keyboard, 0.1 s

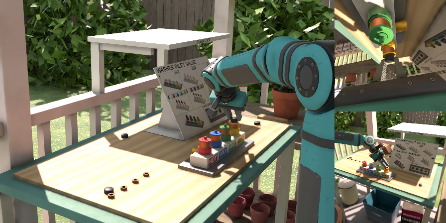R 236 400 1365, 33 75 58, -87 0 50, 23. Base. Camera 517, 1 27 96, 100 -2 0

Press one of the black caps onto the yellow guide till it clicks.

> x7
